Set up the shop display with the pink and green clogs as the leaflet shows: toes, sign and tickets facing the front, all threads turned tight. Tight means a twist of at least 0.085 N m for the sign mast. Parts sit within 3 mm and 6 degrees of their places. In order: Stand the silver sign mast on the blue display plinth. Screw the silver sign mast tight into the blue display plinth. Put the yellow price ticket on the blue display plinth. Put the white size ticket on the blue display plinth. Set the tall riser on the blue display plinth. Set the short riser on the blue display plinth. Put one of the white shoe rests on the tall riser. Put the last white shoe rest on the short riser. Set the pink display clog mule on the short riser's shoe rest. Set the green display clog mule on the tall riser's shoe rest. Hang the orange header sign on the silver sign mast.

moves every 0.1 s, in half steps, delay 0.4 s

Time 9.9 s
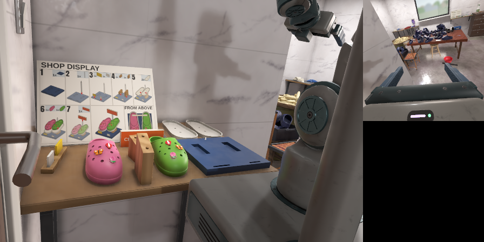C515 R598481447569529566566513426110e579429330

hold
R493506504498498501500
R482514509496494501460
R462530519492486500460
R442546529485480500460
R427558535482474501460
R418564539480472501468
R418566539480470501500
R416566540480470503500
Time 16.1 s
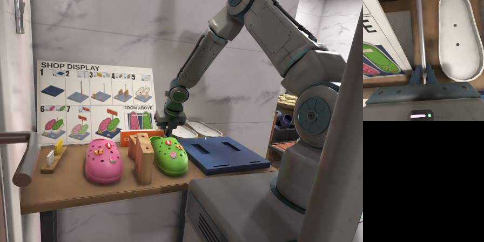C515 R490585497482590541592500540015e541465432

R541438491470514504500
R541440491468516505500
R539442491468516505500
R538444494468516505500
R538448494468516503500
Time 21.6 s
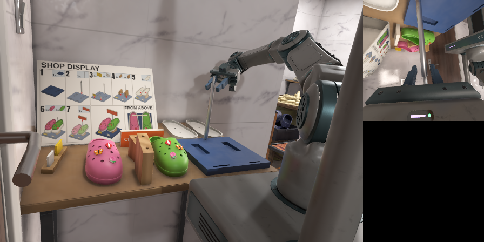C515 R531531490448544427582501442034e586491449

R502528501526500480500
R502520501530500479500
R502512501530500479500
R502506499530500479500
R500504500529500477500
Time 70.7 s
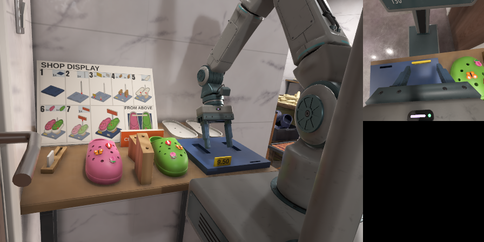C515 R534568439517587454407499464069e556448422

R431476482500538500500
R425478475500538500500
R421482470500538500500
R423482467501538502500
R421482468501538502500
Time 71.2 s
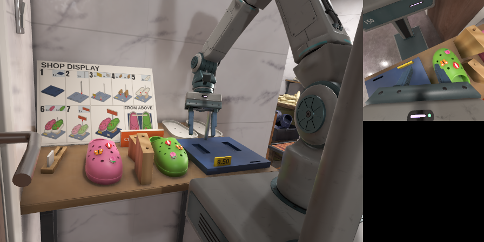C515 R519560438502587450400500496058e554446418

R421484468498538501500
R419488470500538500500
R416494473501538502500
R414498474501538502500
R413502476500538500500
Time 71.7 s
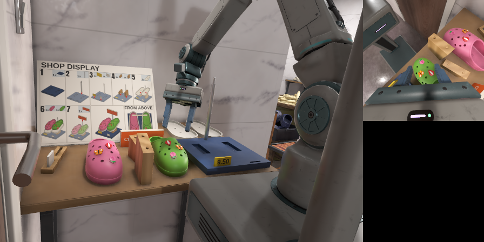C515 R498554429484587453405500531058e550442412

R411508479500538500500
R408514482501538502500
R407520486501538502500
R406524489502538499500
R404528491502538499500
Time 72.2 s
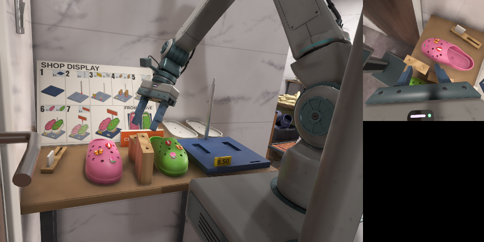C515 R474553422469587461422500562058e543441407

R402530492502538501500
R402532492502538501500
R403532494502538501500
R405530493501536502500
R415528494501532502500
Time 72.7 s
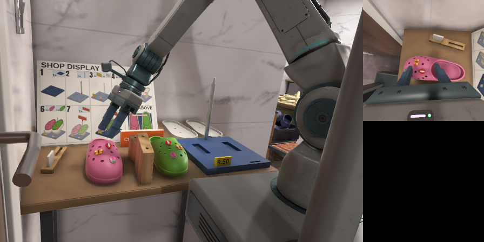C515 R449560418457587474448501586058e531445405

R441520496502524501500
R465512499502516499500
R484504502
hold
hold
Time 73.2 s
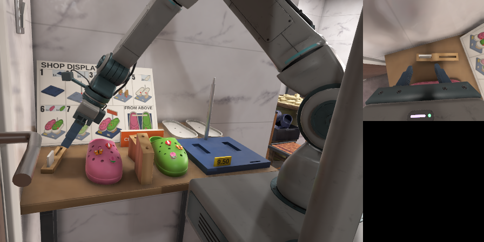C515 R425568416451586488478501597058e513454400

hold
hold
R498506499
R494512500501500502500
R487524499
R481532499
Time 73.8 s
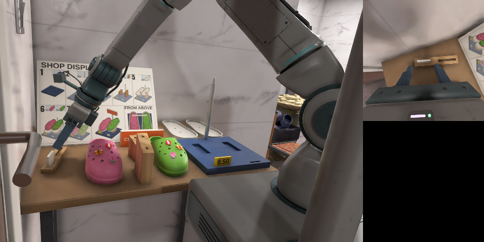C515 R422569416451587491483500598058e509456397

R478536496
R480534495
R484530496
R487524497
R489518499
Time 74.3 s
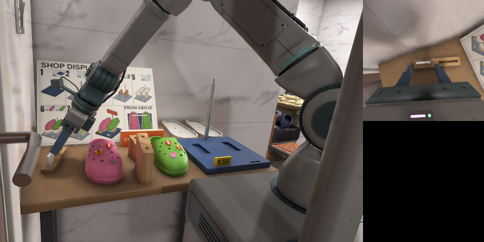C515 R419573415450586491483500598058e506460399

R494512500
hold
hold
R500500500500500500460
R500500500500500500460
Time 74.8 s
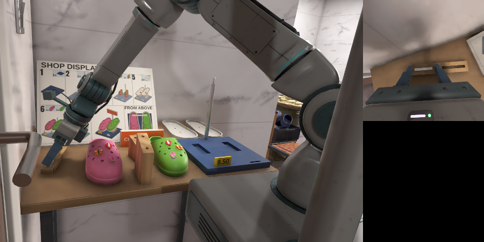C515 R415581414450586491483500598058e501466400

R500500500500500500460
R500500500500500500490
R500498500500500500490
R502488499500500500490
R502476501
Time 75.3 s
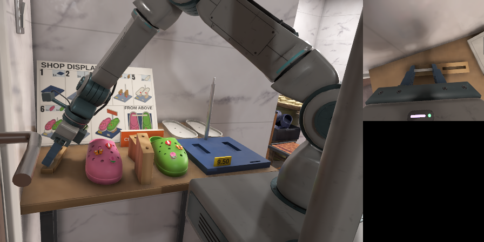C515 R414581414450586491483500598043e501467400

R507456502500498500500
R516442504500494500500
R541438507500486500500
R565442511500478500500e565452524
R581444515498472501500e574452529
R590444517498470499500e573454523
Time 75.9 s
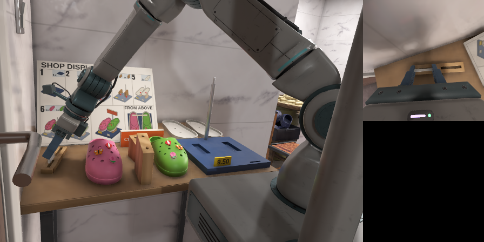C515 R415575415450586491481500598043e503464398

R592446516499468498500
R592452516499466498500
R594458516498466499500
R596462517498466499500
R598468518498466501500
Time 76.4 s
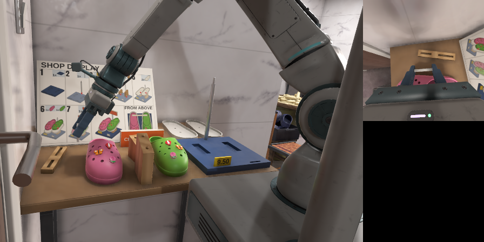C515 R434559418453586480460500592043e519451402

R601476520498466501500
R603484521499464498500
R603490519499464498500
R605496521498464499500
R608502522498462499500
